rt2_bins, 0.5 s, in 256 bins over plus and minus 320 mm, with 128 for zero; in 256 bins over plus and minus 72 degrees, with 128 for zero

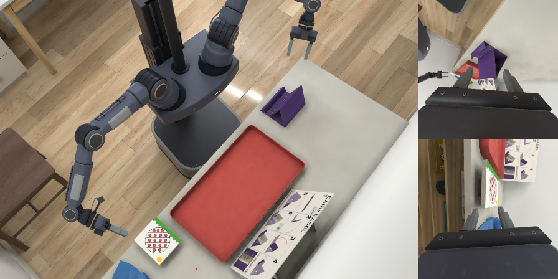R 440 -660 67, 82 47 -34, 29 17 94, 45. L 321 414 156, 36 -62 -70, 76 63 -17, 69. Base. Camera 982 -512 1694, -36 21 -91, 63 77 -7

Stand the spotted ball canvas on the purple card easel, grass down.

0 140 136 121 128 129 128 151 128 128 128 128 128 128 94 128 128 128
